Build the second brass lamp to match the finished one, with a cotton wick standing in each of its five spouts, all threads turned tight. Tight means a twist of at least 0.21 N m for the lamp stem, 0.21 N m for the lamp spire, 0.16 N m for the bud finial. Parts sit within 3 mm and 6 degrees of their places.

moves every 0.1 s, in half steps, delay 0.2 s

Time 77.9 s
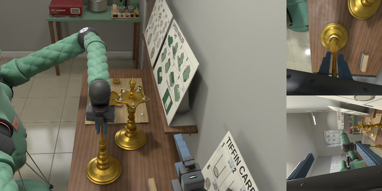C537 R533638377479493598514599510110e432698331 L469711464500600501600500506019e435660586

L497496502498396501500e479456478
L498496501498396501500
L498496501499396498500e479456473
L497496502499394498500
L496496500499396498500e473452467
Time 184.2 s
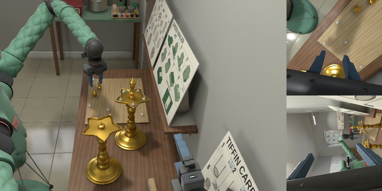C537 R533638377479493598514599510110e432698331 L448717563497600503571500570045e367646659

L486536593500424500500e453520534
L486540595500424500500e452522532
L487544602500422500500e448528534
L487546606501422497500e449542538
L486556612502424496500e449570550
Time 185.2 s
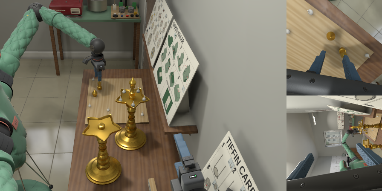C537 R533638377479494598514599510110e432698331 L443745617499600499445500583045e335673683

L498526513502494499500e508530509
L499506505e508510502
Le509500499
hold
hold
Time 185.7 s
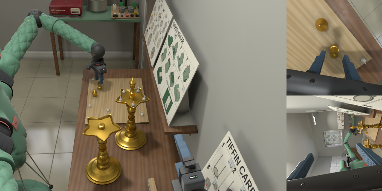C537 R533638377479493598514599510110e432698331 L443754623500600500436500577045e333680685

hold
L498500501
hold
L498500501
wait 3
L497520499
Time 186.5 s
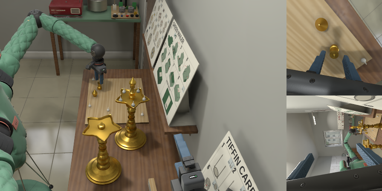C537 R533638377479493598514599510110e432698331 L443754623500600500436500577045e334680686

L497542499
L498548501500498500500
L498538501
L497532499
L498526501e518504498
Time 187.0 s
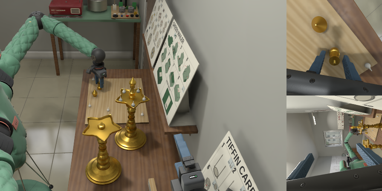C537 R533638377479493598514599510110e432698331 L443763623500600500435500576045e335683686

L498516501e515500498
Le511498498
L497500502
hold
L498500501500500500460
L497498499500500500460
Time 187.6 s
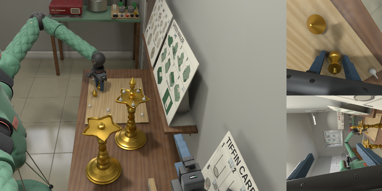C537 R533638377479493598514599510110e432698331 L443768623500600500435500576045e336684686

L497498499500500500460
hold
hold
hold
L498470489
L500440474
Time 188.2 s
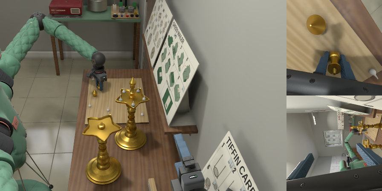C537 R533638377479493598514599510110e432698331 L443768623500600500435500576028e337684686

L501418452500498500500e527456483
L504414437500494500500
L507416430500490500500
L507422428500490500500
L509424422500488500500e555444467
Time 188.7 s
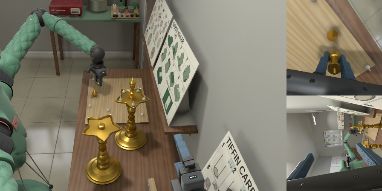C537 R533638377479493598514598510110e432698331 L444749610500600501432500573028e342674682

L509428419499488498500e556440461
L512430416497486499500e560440456
L512434413498486501500e564442451
L515438409500484500500e566444448
L515440409499484498500e566446443
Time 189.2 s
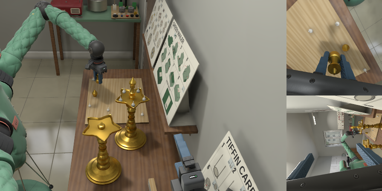C537 R533638377479493598514599510110e432698331 L447731587500600500424500565028e355658672

L515444409499484498500e564446440
L516444408500482500500e565444434
L517448410498482501500e564448433
L516446408497482499500e561452430
L516446408499482498500e557452425
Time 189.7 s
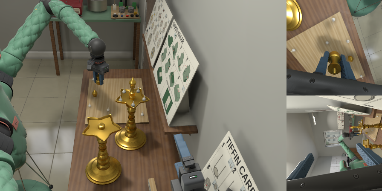C537 R533638377479493598514599510110e432698331 L453716562499600501414499552028e369643656

L516448408500482500500e557454421
L518446407500482500500e557454416
L519448409499482498500e550458418
L518450407499482498500e548462414
L518450407499482498500e549464411
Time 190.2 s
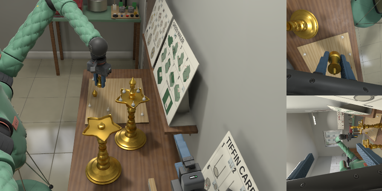C537 R533638377479493598514599510110e432698331 L458702537500600501407499536028e381629636

L520450406500482500500e547468408
L520454406498484501500e548470405
L520458403499484498500e547476404
L519458401499484498500e543478401
L517464401499486498500e543484398
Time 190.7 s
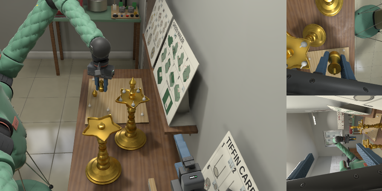C537 R533638377479493598514599510110e432698331 L464692513499600500402499522028e388621617

L515468402499488498500e542488400
L512474397500488500500e540490393
L507480397500488500500e537494395
L505486396499490498500e537500395
L502492400499492498500e534504402
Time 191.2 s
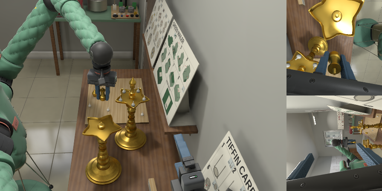C537 R533638377479493598514599510110e432698331 L469684485499600501400499509028e396615592

L500500420499494498500e532510417
L498504443e527512437
L496504474e519512462
L496498493
L497496502498498501500
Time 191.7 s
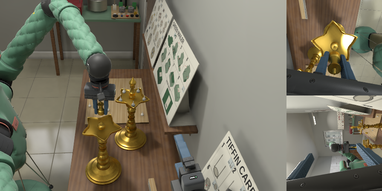C537 R533638377479493598514599510110e432698331 L470684463500600501400500504028e401614571

hold
L497496502500500500500
hold
L496496500
hold
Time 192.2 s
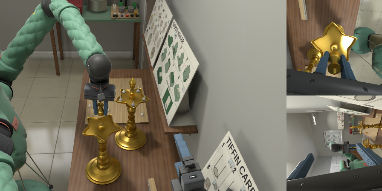C537 R533638377479493598514599510110e432698331 L469684463500600500400500503028e401614571

L494496501
hold
hold
hold
L499522503
L500546504
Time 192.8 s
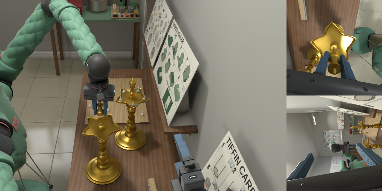C537 R533638377479493598514599510110e432698331 L469684463500600500400500503028e401614571

L500548504
L498532504e519514486
L497522502
L496514500
L496506500
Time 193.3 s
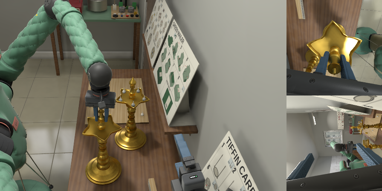C537 R534638377479493598514599510110e432698331 L470694464499600500400499503028e404616571

hold
L498498501
hold
hold
L497502499
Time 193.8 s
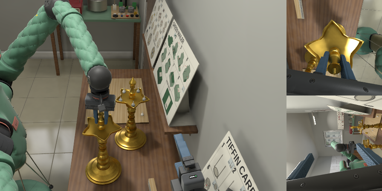C537 R533638377479493598514599510110e432698331 L469696464499600500400499503028e405616571

L497506499499508498500
L497506499499546498500
L498500501500586500500e555556518
L498498501498604501500
L497498499498610501500e562570521
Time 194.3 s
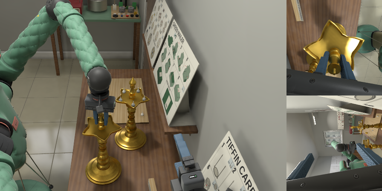C537 R533638377479493598514598510110e432698331 L469698464500600500402500518028e407619573

L497498499498610501500
L497498499500610500500e557570512
L497498499500612500500e554570507
L497498499500610500500
L497498499498612501500e549570503
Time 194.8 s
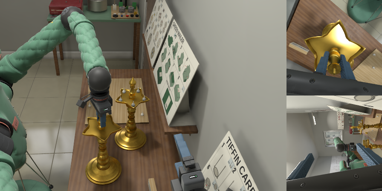C537 R533638377479493598514599510110e432698331 L469698464500600500470500595027e422637582

L497498499498610501500
L496498500500608500500e542566496
L497498502500610500500
L497498502500610500500e537564491
L497498502500608500500
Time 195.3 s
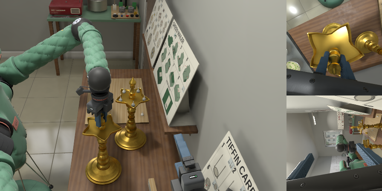C537 R533638377479493598514599510110e432698331 L469698464500600500557500582027e430650584

L497498502500612500500e532560487
L497498502500612500500
L497500502500610500500e528556485
L498500501500610500500
L498500501500608500500e524550481
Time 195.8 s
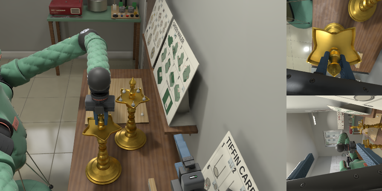C537 R533638377479493598514599510110e432698331 L469698464500600500600500493026e437664585

L498500501500610500500
L498500501500608500500e521548480
L498500501500610500500
L498500501500608500500e518544480
L498500501500610500500
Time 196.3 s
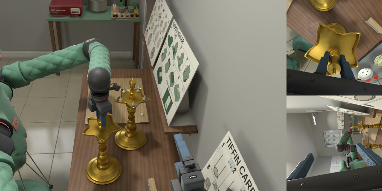C537 R533638377479493598514599510110e432698331 L469698464500600500538500407026e443678582

L498500501500610500500e515540479
L498500501500602500511
L498500501500562500500
L498500501500522500500
hold
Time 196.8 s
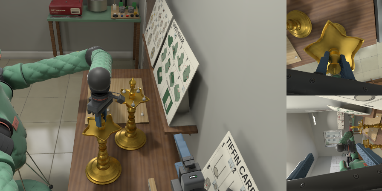C537 R533638377479493598514599510110e432698331 L469698464500600500450500413026e445685580

hold
hold
L497496499500492500500
L496496500500456500500e497484495
L497496502502418499500
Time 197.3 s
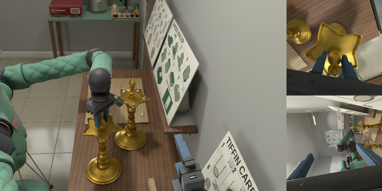C537 R533638377479493598514599510110e432698331 L470698464500600500442500419037e446687580

L497496502502400499500
L497498502500398500500
L498496501499396498500e491472501
L498496501500398500500
L496496500500398500500e491468496
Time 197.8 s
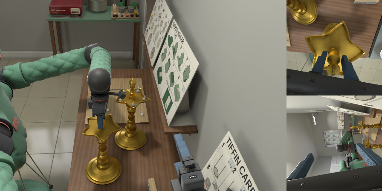C537 R533638377479493598514599510110e432698331 L469698464500600500508500400037e444680581

L497498502500394500500
L497496502500398500500e489468497
L497496502500396500500
L497496502499396498500e487464494
L498498501499396498500
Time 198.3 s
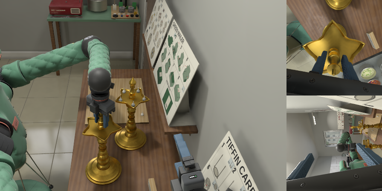C537 R533638377479493598514599510110e432698330 L469698464500600500586501449037e440670584

L497496502500398500500e485462491
L496496500500396500500
L496496500500396500500e483460487
L497496502500398500500
L499496503500398500500e479458485
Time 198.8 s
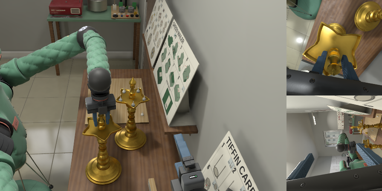C537 R533638377479493598514599510110e432698330 L469698463500600500586500551037e433655584

L498496501499396498500
L497496502499396498500e477456481
L497496502500396500500
L497496502500398500500e475456475
L497496499499396498500
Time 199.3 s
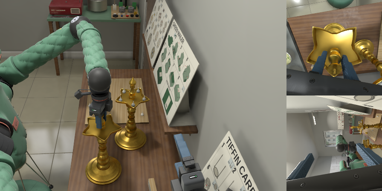C537 R533638377479493598514599510110e432698331 L470698464500600500516500599037e426644583

L497496499499398498500e470452469
L497498502500398500500
L497496502500398500500e467454462
L497496502499398498500
L497496502499398498500e463456455
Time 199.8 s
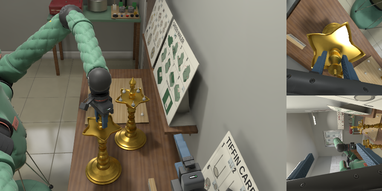C537 R533638377479493598514599510110e432698331 L469698464500600500428499570037e416629579

L497496502500404500500
L498496501500442500500
L498498501500478500500
hold
L498496504500500500463
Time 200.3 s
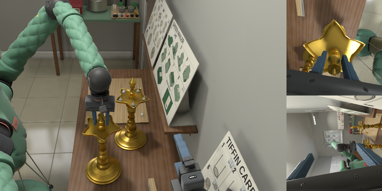C537 R533638377479493598514598510110e432698331 L469698463500600500400500493037e405617571

L497496502
hold
hold
hold
hold
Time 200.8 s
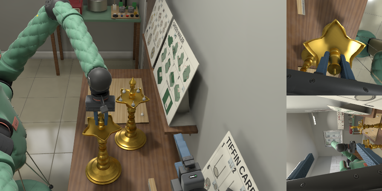C537 R533638377479493598514599510110e432698331 L469698464499600500400499493026e405617571

L497496499499546498500e532528502
L497498499499592498500
L497498499500608500500e564566524
L497498499498610501500
L497498499498612501500e560572517
L497496499498612501500
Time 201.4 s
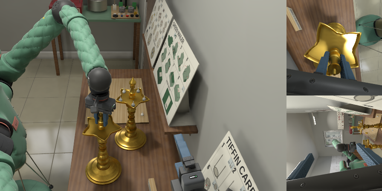C537 R533638377479493598514599510110e432698331 L469698464500600501415500552026e415627578

L497496499498610501500e553572510
L497496499498608501500
L496498500498610501500e550570502
L496498500498612501500
L496498500500608500500e544566495
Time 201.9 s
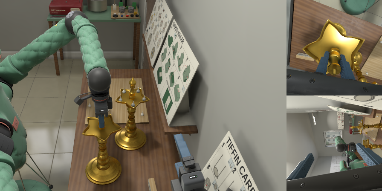C537 R533638377479493598514599510110e432698331 L469698464500600500501500600026e426643583

L496498500501610502500
L497498502501608502500e536562490
L497498502500610500500
L497498502500608500500e531556486
L497496502501608502500
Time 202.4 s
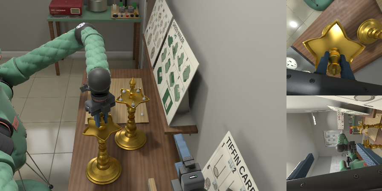C537 R533638377479493598514599510110e432698331 L469698464500600500580500560026e433655585

L498498501500610500500e529556482
L498498501500608500500
L498498501500610500500e524550481
L498498501500610500500
L498498501500610500500
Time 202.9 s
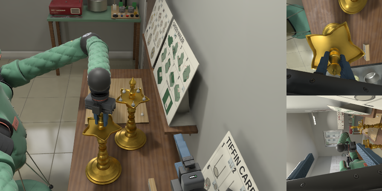C537 R533638377479493598514599510110e432698331 L469698464500600500593500463026e439669584

L498498501500608500500e519546481
L498498501500608500500
L498498501500606500500e515538479
L498498501500608500500
L498498501500604500511
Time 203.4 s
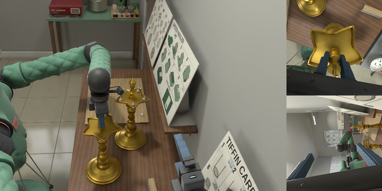C537 R533638377479493598514599510110e432698331 L469698464500600500517500401026e444680582

L498498501500564500500
L498498501500522500500
L496496500
L496496500500492500500e501494490
L496496500500454500500e497484495
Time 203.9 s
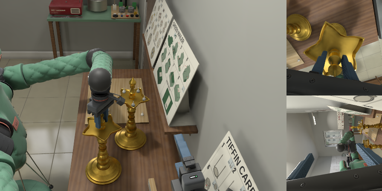C537 R534638377479493598514599510110e432698331 L470699464500600500450500413037e446687580

L497496502500414500500
L497496502500394500500
L498496501500390500500e492468498
L498496501502390499500
L496498500500392500500
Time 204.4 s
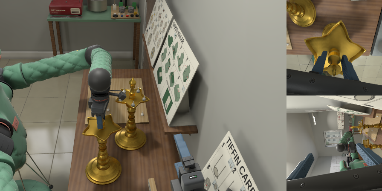C537 R533638377479493598514599510110e432698331 L469698464500600500512500401037e443679582

L496496500499390498500e489468497
L497496502500392500500
L497496502500392500500e487462494
L498498501500392500500
L498496501500392500500e486462492
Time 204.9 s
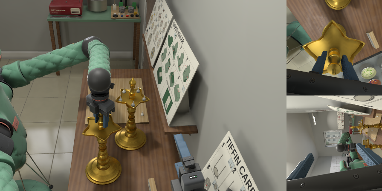C537 R533638377479493598514599510110e432698331 L469699464500600500591500458037e439668584

L497496502500390500500
L497496502500390500500e482458490
L496496500499392498500
L497496502499392498500e480456486
L497496502500392500500
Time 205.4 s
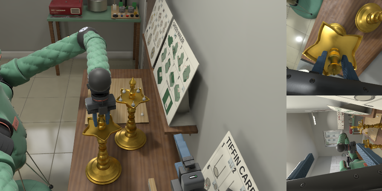C537 R533638377479493598514599510110e432698331 L469699464500600500583500555037e433656585

L498496501500392500500e477454481
L498496501500390500500
L497496502500390500500e472450477
L497496502499390498500
L497496502499392498500e471452471
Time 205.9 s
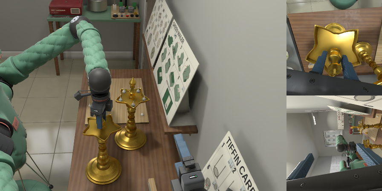C537 R533638377479493598514599510110e432698331 L470698464500600501508499600037e426644583

L497496502500390500500
L496496500500392500500e468452463
L497498499499394498500
L498496501499392498500e461450456
L497496502500400500500
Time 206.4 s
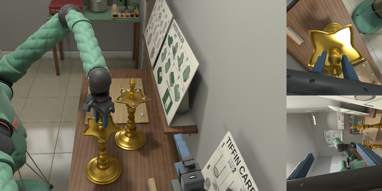C537 R533638377479493598514599510110e432698331 L469699464500600501419499558037e415628578

L497496502500436500500
L497498502500478500500
hold
L498496501499500498463
hold
